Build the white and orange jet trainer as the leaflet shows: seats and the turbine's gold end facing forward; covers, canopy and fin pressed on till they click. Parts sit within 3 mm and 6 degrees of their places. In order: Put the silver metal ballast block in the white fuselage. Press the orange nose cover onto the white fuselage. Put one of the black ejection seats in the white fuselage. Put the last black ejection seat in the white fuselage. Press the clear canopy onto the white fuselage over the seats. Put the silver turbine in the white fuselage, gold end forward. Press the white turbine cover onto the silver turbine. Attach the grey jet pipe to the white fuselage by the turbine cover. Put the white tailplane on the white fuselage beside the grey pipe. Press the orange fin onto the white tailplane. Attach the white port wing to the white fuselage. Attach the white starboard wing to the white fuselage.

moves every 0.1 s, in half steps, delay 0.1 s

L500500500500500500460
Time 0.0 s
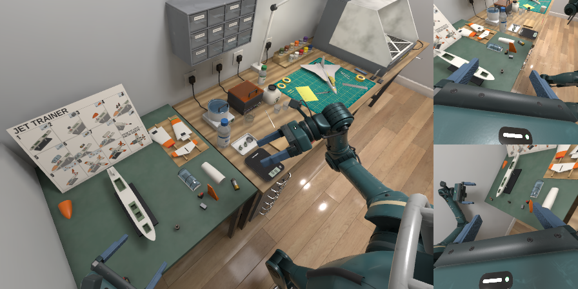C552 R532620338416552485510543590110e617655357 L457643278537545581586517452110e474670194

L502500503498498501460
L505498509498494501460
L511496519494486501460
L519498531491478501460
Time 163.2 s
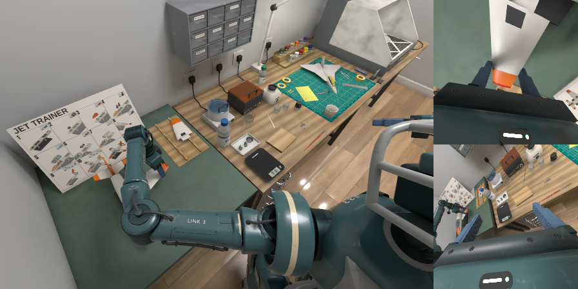C552 R637620372436552556577543548110e706655317 L443684359514599497427512567057e458624289

Le498506501
L497498499
L497496502
L497496502
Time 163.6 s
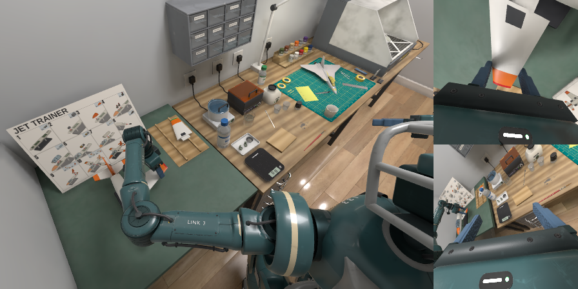C552 R637620372436553556577543548110e706655318 L442684358514599497427512567057e458625288

L497496502
L498496501
L499498503498500501500
L499502498496502505500
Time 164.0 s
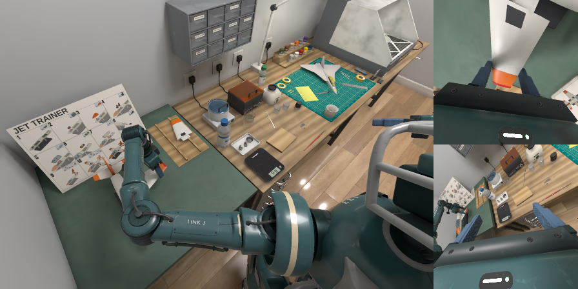C552 R637620372436552556577543548110e706655318 L442683358514599497426513567057e458625289

L500508496495504508500
L499512494494506509500
L498512492494506506500
L495508491496504505500
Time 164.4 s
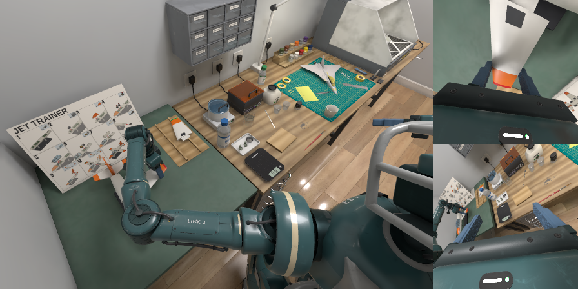C552 R637620372436552556577543548110e706655318 L442684358510599493427512567057e458625290

L492504491
L490502492
L489502490
L489502490
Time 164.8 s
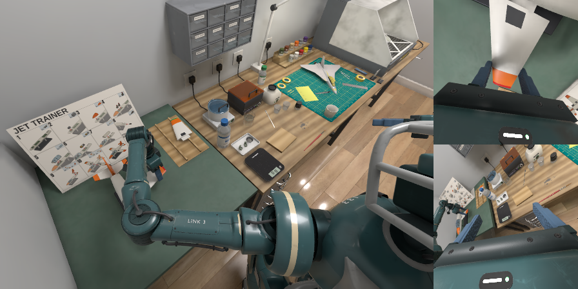C552 R637620372436552556577543548110e706655318 L440685356507599491428512568057e458625289

L490502492
L495502496498500501500
hold
hold
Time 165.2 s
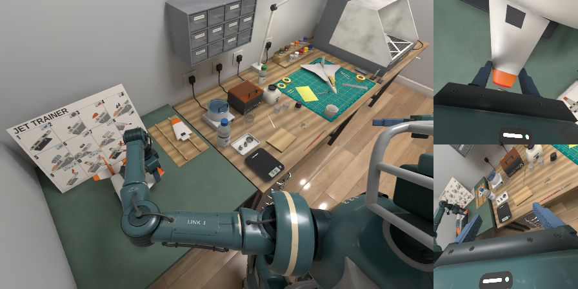C552 R637620372436552556577543548110e706655318 L439686355508599491428512568057e458625288

hold
hold
L499500498
L500500500500500500512
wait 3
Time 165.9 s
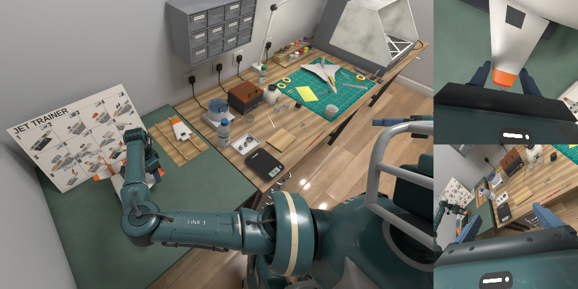C552 R637620372436552556577543548110e706655318 L439686355507599491428512568067e458625288

L502498499
L500492500
L501484502500502500500
L500478504500508500500
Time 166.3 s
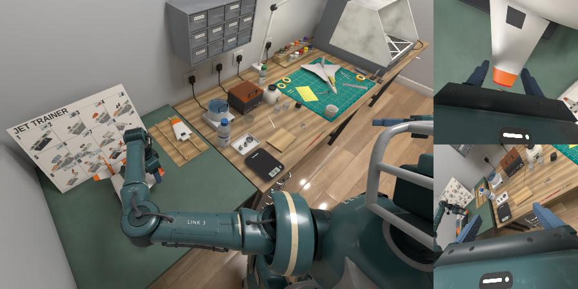C552 R637620372436552556577543548110e706655318 L439685355507599491428512568069e458625288

L502474508502514499500
L503476512502522499500
L505482516503530498523
L506490517502536496500
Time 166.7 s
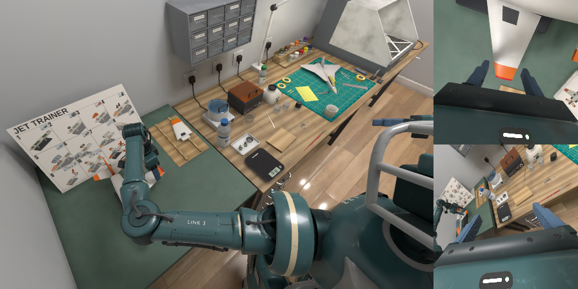C552 R637620372436552556577543548110e706655318 L439680356507599491435511575069e458625289

L506494517502538496500
L506496517502538496500
L506496517502536496500
L506498517502536496500
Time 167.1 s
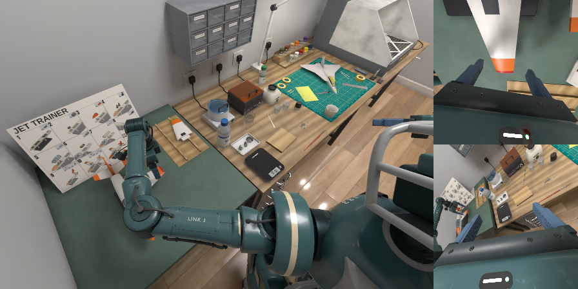C552 R637620372436552556577543548110e706655318 L441678360507599491458511590092e458625293

L509498518502538496500
L509498518502538496500
L506498517502538496500
L506498517502538496500
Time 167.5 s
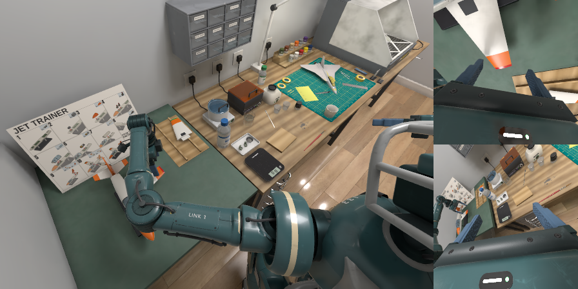C552 R637620372436552556577543548110e706655318 L442678364507599491485510598092e459625296

L506498517501538497500
L507498519500538496500e505496523
L507498519500536496500e505494523
L508500516500536496500e505496520
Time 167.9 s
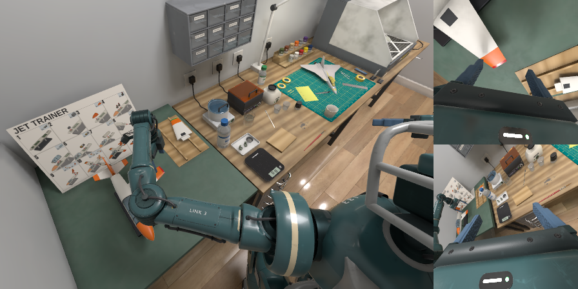C552 R637620372436553556577543548110e706655317 L443677368507599490513509599092e460625301

L508500516500538496500e505500520
Re501500502 L509500518500538496500e506498522
L506500517500536496500
L506498517500536496500
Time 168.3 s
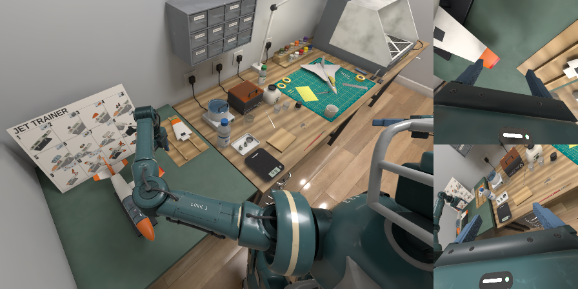C552 R637620372436552556577543548110e706655317 L445677371507599487540509591092e461624305

L506500517500538496500
L507500519500538496500
L506498517498538497500
L506498517498538497500
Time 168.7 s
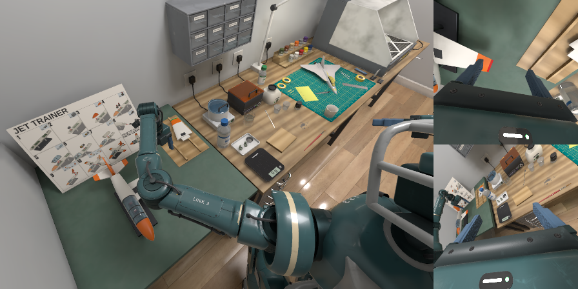C552 R637620372436552556577543548110e706655317 L446677375506599485564507576092e462624310

L505500516498536497500
L506502517498536497500
L506502517496538498500
L506500517496538498500
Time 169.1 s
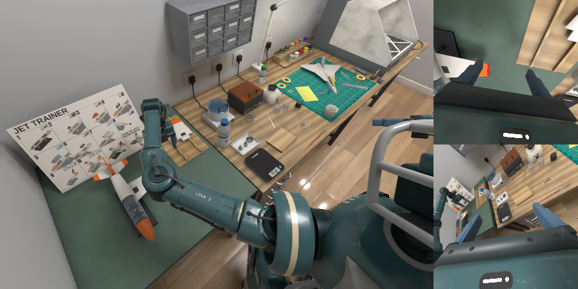C552 R637620372436552556577543548110e706655317 L448677379504598482583507556092e464624316

L506500517496538498500
L505500516496538498500
L506502517496538498500
L506502517496536498500
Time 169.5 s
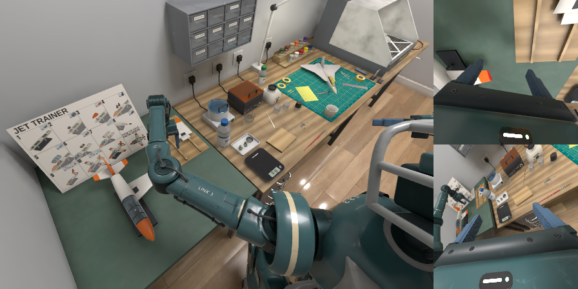C552 R637620372436553556577543548110e706655317 L449677382500598478595506530092e467624321

L506502517496536498500
L504500519497538499500
L503500517497536499500
L502500511497522499500
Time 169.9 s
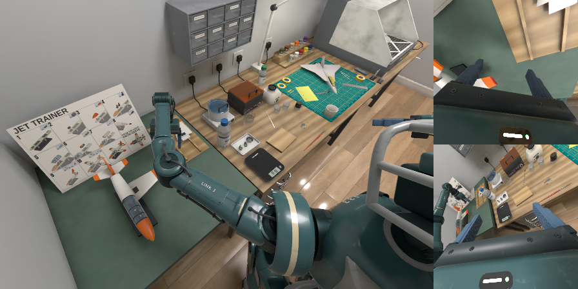C552 R637620372436553556577543548110e706655317 L450677386495597476600506502092e470624326

hold
L500500500
hold
L501500502500502500500
L502500508500516500500
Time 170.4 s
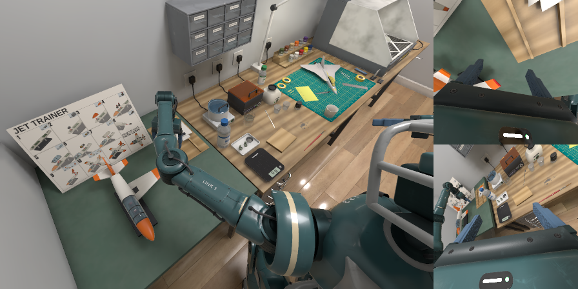C552 R637620372436552556577543548110e706655317 L450677387493597476600505492092e471624327

L504502514497530499500
L504502519496536500500
L504502519496538500500
Re500502500 L504502519496538500500e511492514
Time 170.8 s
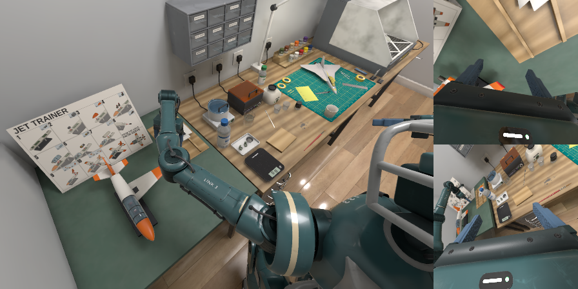C552 R637620372436552556577543548110e706655317 L451678390489596476597505475092e472624330

L504502519496538500500
L504500519496538500500
L504502519496538500500
L504502519497536502500
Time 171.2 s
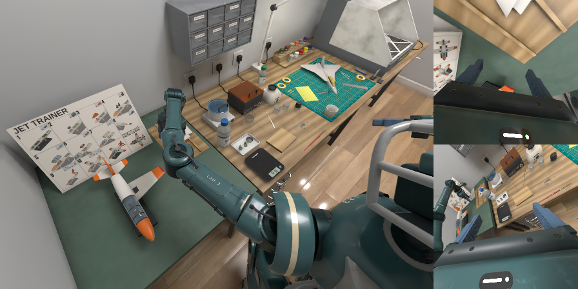C552 R637620372436552556577543548110e706655317 L452678394481595477585504448092e474623332

L505504520497538502500
L504504521497538502500
L502504520497538502500
L504502519497538502500
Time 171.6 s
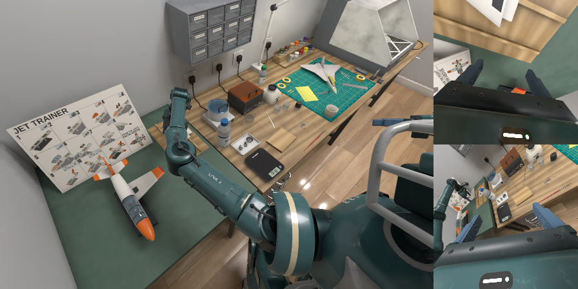C552 R637620372436552556577543548110e706655317 L453679398474595480568503427092e476624334

L505502520497538502500
L504504521498536504500
L505504520499536503500
L505504520498538501500
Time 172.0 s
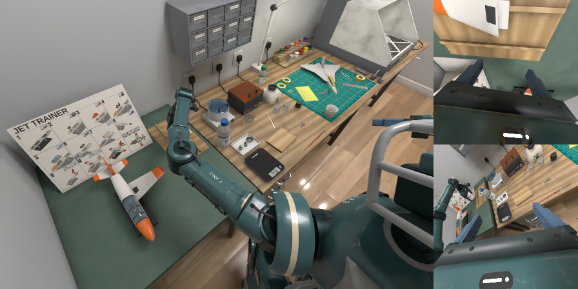C552 R637620372436552556577543548110e706655317 L454679402467593486545503411092e476624335

L504504521498538504500
L505506523498538504500
L505506520498538504500
L505504520499538503500
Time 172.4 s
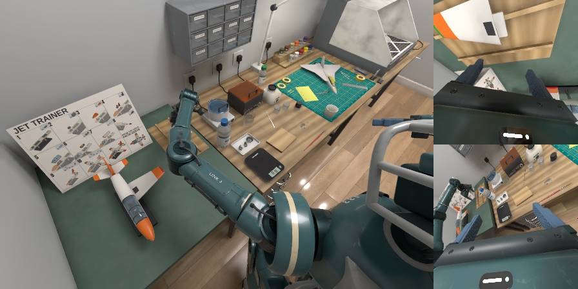C552 R637620372436552556577543548110e706655317 L455680407462592495518502402092e476624335

L505506520499536503500
L505506520500536504500
L505506520500538504500
L505506520500538504500
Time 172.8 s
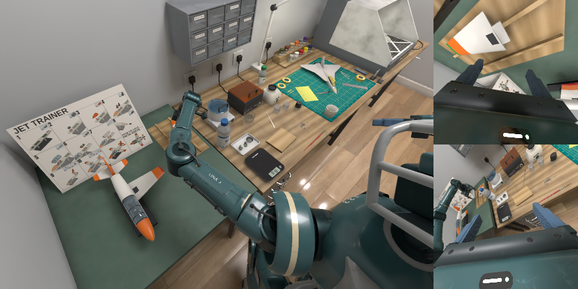C552 R637620372436552556577543548110e706655317 L456681411460591505490501400092e475624334

L506508522500538504500
L506508522500538504500
L508508521499538503500
L507508519500536504500
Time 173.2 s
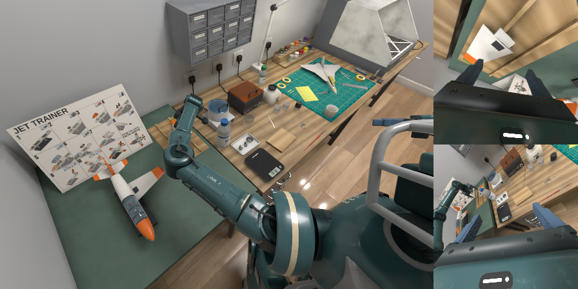C552 R637620372436552556577543548110e706655317 L457683416460590517463500407092e474625332

L507508519502536503500
L507510519502538503500
L507512519502538503500
L507512519502538503500
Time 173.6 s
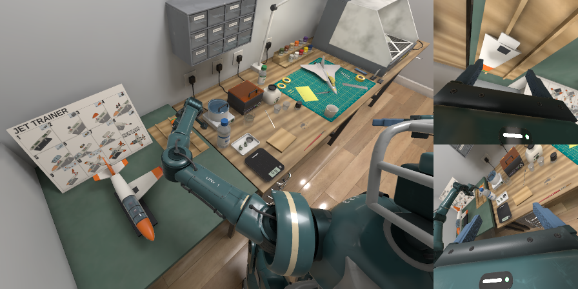C552 R637620372436552556577543548110e706655317 L459685420463589528439500421092e473626330

L508512516502538503500
L508512514502534503500
L507510512503528501500
L503506510503520501500
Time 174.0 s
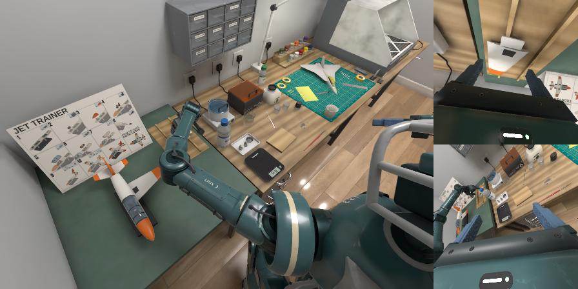C552 R637620372436552556577543548110e706655317 L460687424470587538420498440092e471627328

L501504506501514502500
hold
L500502500
hold
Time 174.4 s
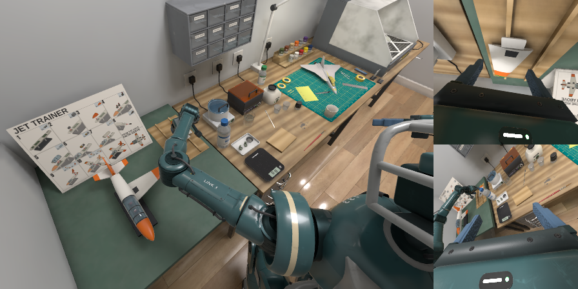C552 R637620372436552556577543548110e706655317 L461688425473587543414498450092e471628328

hold
L500500500
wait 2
L497512507e505496509
L492524514502498499500
L490530518
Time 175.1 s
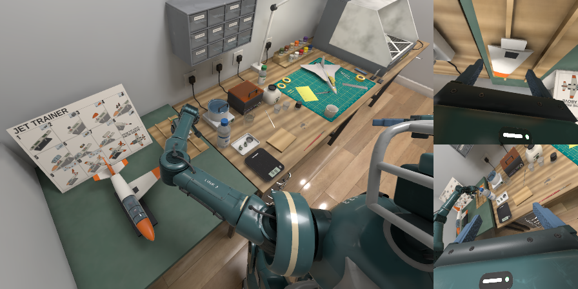C552 R637620371436552556577543548110e706655317 L461690425473587542414498450092e471627328

L490534515
L491526512
L495516510502500499500
L498508504
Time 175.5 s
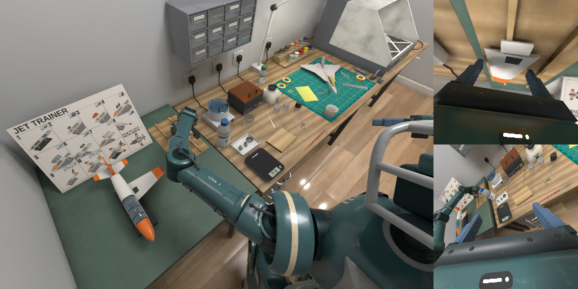C552 R637620372436553556577543548110e706655317 L458696429474586543414499449092e474630332

hold
L500500500
hold
L500500500500500500469
hold
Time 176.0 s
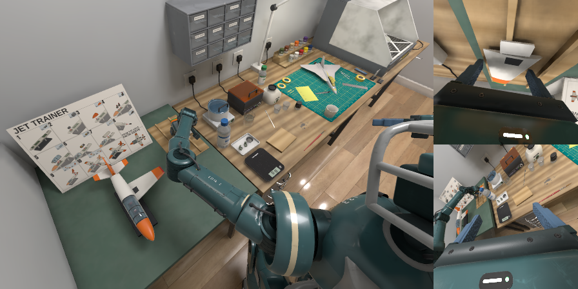C552 R637620372436552556577543548110e706655317 L458697429474586543414500449092e475630333

hold
hold
hold
hold
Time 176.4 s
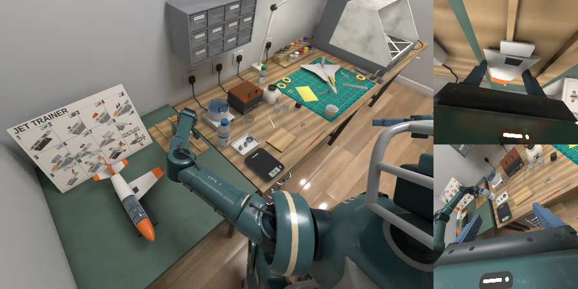C552 R637620372436552556577543548110e706655317 L458697429474586543414500449075e475630333

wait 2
L500494500
L499484498500498500500
L496466493500494500500
L489450486500488500500
L480434470500480500500
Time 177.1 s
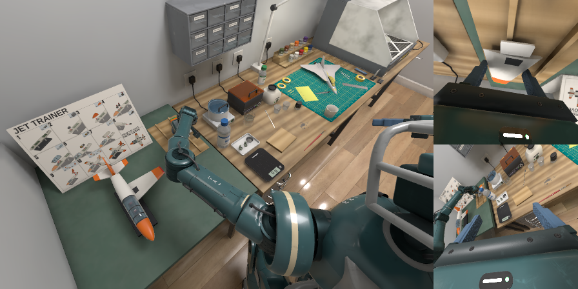C552 R637620372436553556577543548110e706655317 L458694429473586543415500447075e474629332

L472426454501474502500
L463426438501468502500
L458430430501466502500
L452438421499464503500
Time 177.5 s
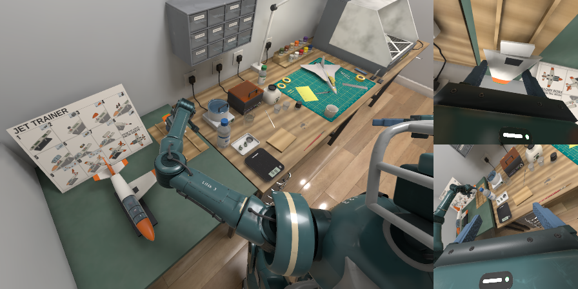C552 R637620372436552556577543548110e706655317 L452679420465586538426500433075e468624324

L449444416498464501500
L449450412500464500500
L448456410499464503500
L447462408499464503500
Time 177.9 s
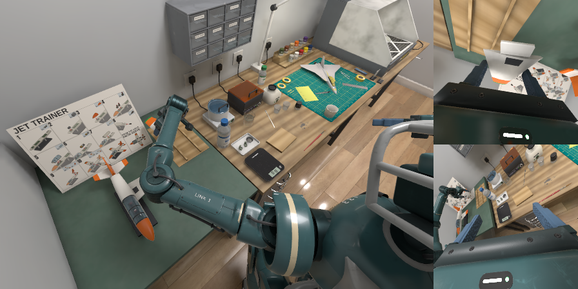C552 R637620372436552556577543548110e706655317 L442666402456585528446499416075e463623311

L446466407499464503500
L444470403499464503500
L446474404498464501500
L445478402498464501500
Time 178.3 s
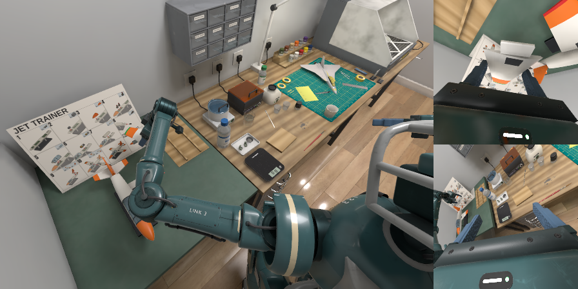C552 R637620372436552556577543548110e706655317 L430659382448584516469499405075e459624299

L445482402499464503500
L445486402499464503500
L447488401498464501500
L447492401498464501500e502516457
